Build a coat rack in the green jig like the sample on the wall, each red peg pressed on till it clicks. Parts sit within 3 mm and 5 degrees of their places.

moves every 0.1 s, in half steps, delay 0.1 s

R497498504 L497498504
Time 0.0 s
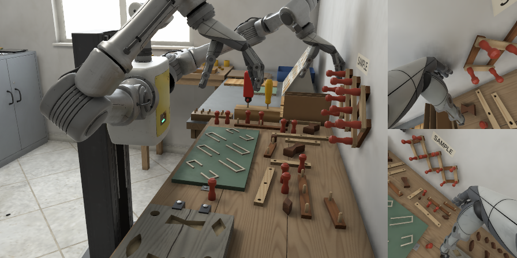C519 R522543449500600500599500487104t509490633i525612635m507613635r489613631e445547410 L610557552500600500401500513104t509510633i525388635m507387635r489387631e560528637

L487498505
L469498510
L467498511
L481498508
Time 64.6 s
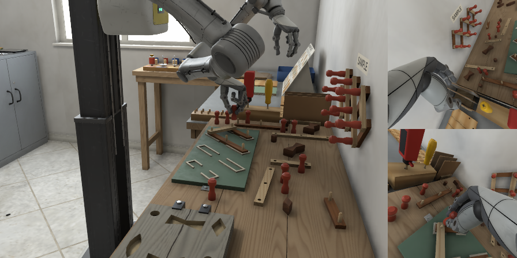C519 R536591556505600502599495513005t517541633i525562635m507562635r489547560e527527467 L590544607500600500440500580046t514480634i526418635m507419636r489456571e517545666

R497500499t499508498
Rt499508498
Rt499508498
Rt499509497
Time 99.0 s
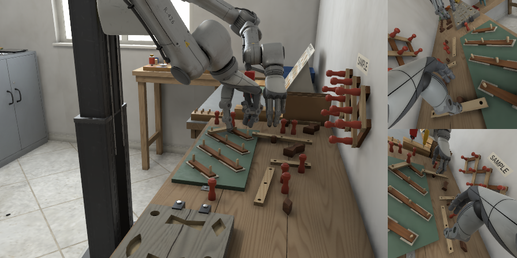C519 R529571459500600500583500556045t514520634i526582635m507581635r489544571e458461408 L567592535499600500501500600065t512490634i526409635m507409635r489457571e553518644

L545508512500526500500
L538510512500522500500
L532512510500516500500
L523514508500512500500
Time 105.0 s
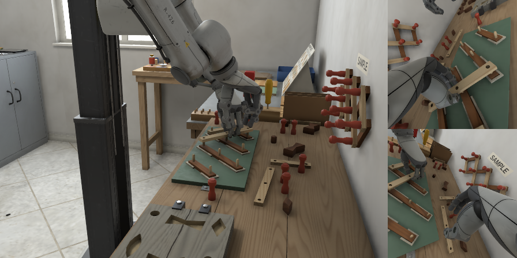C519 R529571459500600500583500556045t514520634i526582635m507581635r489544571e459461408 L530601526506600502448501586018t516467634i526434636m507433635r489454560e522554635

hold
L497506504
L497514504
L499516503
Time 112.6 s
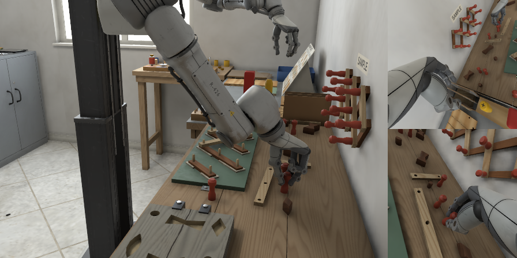C519 R559604448500600500593500538005t517540634i525561635m507561635r489544567e478495412 L589544607500600500440500580046t513480634i526418635m506419635r489457571e523493699

R498452508t500507498r500501497
R496438518t500507498r500501497
R492430540t500508498r500501497
R489430565499500498500t500508497m499495498e533430503
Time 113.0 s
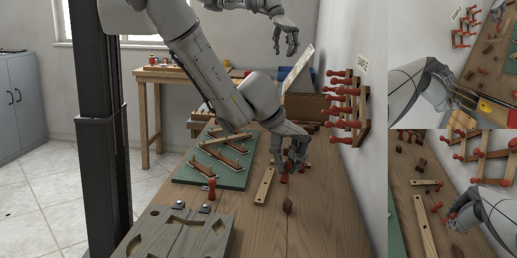C519 R559595450501600499593500538005t517540634i525560635m507561635r489545563e479486411 L589544607500600500440500580046t513480634i526418635m506419635r489457571e523493699

R487448591t500509497r500501498e546450510
R486472610499500498500t500509497i499496499e557482517
R483492618499498498500t500509497m500495498r499501499e561510522
R482502619t500509497i499495498e567528528
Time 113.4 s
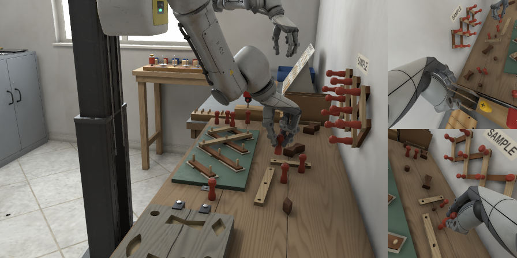C519 R556585468502600499593498537004t517540633i525560635m506561635r489546560e487476412 L589544607500600500439500580046t513480634i526418635m506419635r489457571e523493699

R482506619499500498500t500509497e569538531
R483504620498500496500t500509497e576544541
R483506620t500509497e577550547
R483506620500498496500t500509497e578556558
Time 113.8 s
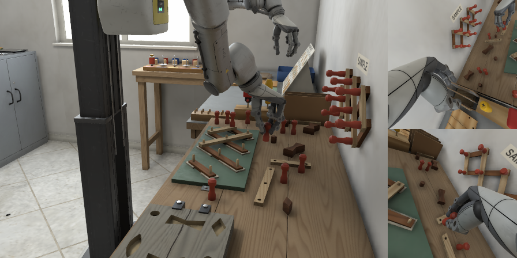C519 R553585490504600498593497538004t517540633i525560635m506561635r488546560e501483419 L589544607500600500440500580046t513480634i526418635m506419635r489457571e523493699

R483506616t500509497
R484506610498500496500t499509497
R485506599t499509497e562554569
R487506586t499509497e554544567
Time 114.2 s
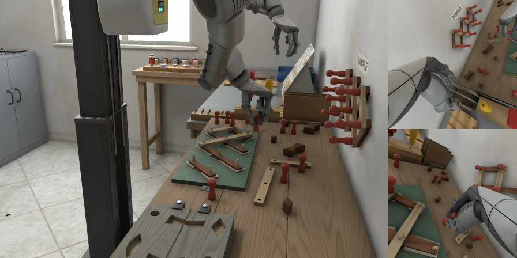C519 R550587518506600497592496538004t517540633i525560635m506561635r488546560e516496432 L589544607500600500440500580046t513480634i526418635m506419635r489457571e523493699

R488508570t499508497e540538558
R489510556501500497500t499508497e527536547
R493512538t499509497
R495512525t499509497i500496499
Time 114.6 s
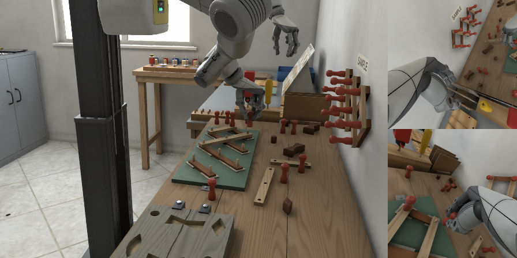C519 R548589532507600497592495538004t517540633i525560635m506560635r488546560e525504444 L589544608500600500440500580046t513480634i526418635m506419635r489457571e523493699

R497508511t499509497
Rt499509498
Rt499509498
R497498499t499509498
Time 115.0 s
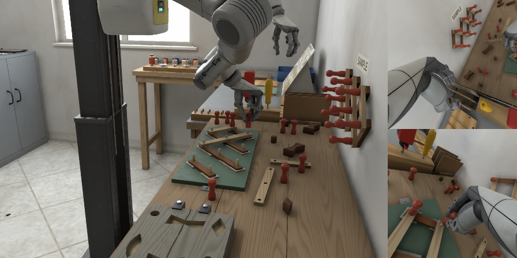C519 R547591537507600497592494538004t517540633i526559635m506560635r488546560e526508448 L589544608500600500440500580046t513480634i526418635m506419635r489457571e523493699

Rt499509497
R498504496504500500500t499508497i499497499
R499508494507500501500t499506498
R497510495t499506498i499498499m500496498
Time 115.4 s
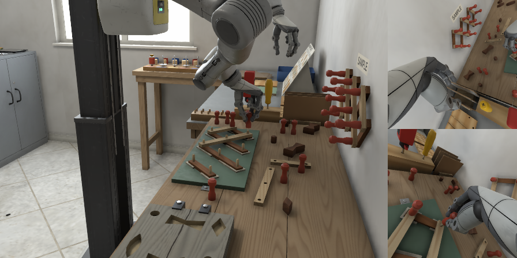C519 R547591537508600497592494538004t517540634i526560635m506561635r488546560e525508447 L589544608500600500440500580046t513480634i526418635m506419635r489457571e523493699

R498510496t499508498i499497499m500495498
R497510499t499508497
R497510499t499509497i499496499
R497510499t499508497
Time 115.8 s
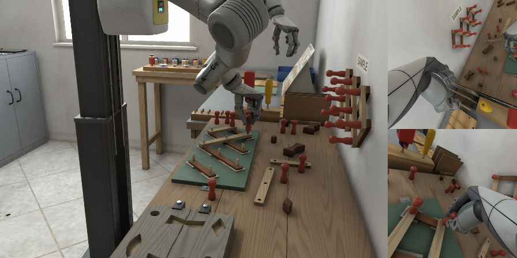C519 R547594536507600500592494538004t517540634i526560635m507561635r488546560e524510446 L589544607500600500440500580046t513480634i526418635m506419635r489457571e523493699

R499510498t499508497
Rt499508497
R496504497t499508498
Rt499508498
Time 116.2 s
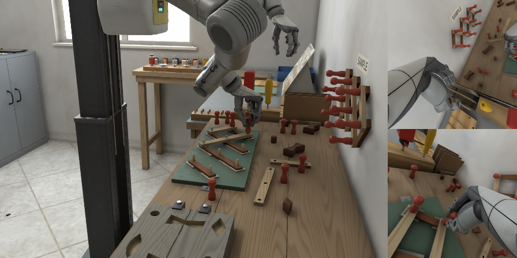C519 R547595537507600500592493538004t517540633i526559635m507560635r488546560e523511446 L589544608500600500440500580046t513480634i526418635m506419635r489457571e523493699

Rt499508498
R499504498t499510497m500495498
R497510499t499509497e504500503
R496516497t499509497
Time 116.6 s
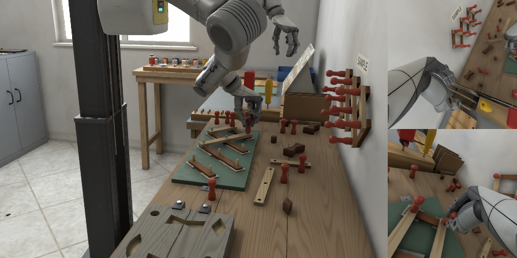C519 R547596536507600500592493538004t517540634i526559635m507560635r488546560e523511446 L589544608500600500440500580046t513480634i526418635m506419635r489457571e523493699

R496520497t499508497
R496522497t498508497
R496522497t498509497i499496498m500493497
R496522497t499513496i499494498m499491496
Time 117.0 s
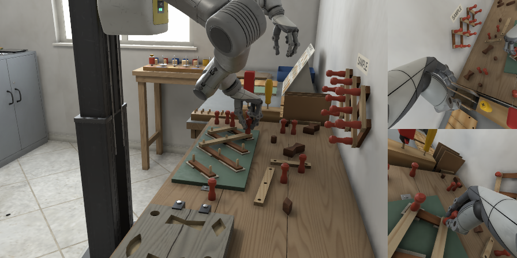C519 R547598536508600500592493538004t517540633i526559635m507561635r488546560e523512447 L589544608500600500440500580046t513480634i526418635m506419635r489457571e523493699

R496522497t501517494i498493497
R496520497t502518494
Rt502518494
Rt502518494
